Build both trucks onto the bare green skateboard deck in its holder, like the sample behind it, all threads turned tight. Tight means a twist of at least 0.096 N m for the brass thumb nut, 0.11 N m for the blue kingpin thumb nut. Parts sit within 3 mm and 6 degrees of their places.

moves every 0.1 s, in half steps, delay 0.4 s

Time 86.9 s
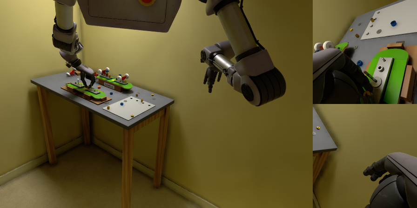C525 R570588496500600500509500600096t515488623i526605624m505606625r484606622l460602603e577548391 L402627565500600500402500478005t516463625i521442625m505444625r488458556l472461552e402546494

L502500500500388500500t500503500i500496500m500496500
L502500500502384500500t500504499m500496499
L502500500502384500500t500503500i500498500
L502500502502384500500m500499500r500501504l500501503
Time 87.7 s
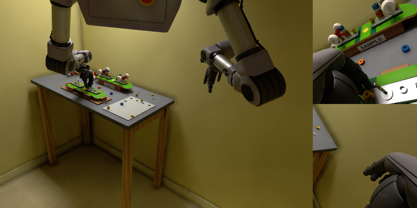C525 R571588496500600500509500600096t515488623i526605624m505606625r484606622l460602603e577548391 L402627565501600499482499402017t516469624i522437626m505438625r488459558l473462553e407563465

L498500500l500500502
hold
hold
hold
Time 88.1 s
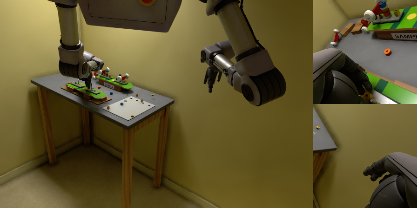C525 R571588496500600500509500600096t515488623i526605624m505606625r484606622l460602603e577548391 L403627566501600501540500408016t516469624i522438626m505438625r489460565l473463558e420566463

Lt499496500i500505500m500503501
Lt499495500i499506500m500504501
L500502500t500495500i499507500m500505500
L500502500498508500500t500499500i500502499m500506499
L500502500498546500500m500506500
